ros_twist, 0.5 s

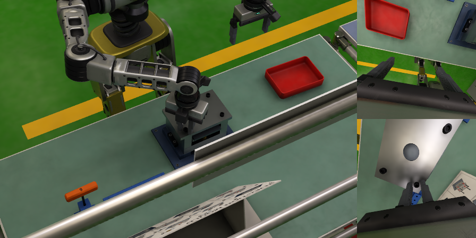R 526 -127 1068, 0 -1 -100, 84 54 0, 22. L 370 221 1134, 0 0 -100, -11 -99 0, 110. Base. Camera 1295 -699 2374, -49 35 -80, 56 83 2

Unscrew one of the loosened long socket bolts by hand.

right_twist: {linear: {x: -0.001, y: 0.001, z: -0.001}, angular: {x: 0.01, y: -0.01, z: -2.14}}
right_gripper: {position: 0.022}
left_twist: {linear: {x: 0.000, y: 0.000, z: 0.000}, angular: {x: 0.00, y: 0.00, z: 0.00}}
left_gripper: {position: 0.110}
cmd_vel: {linear: {x: 0.000, y: 0.000}, angular: {z: 0.000}}
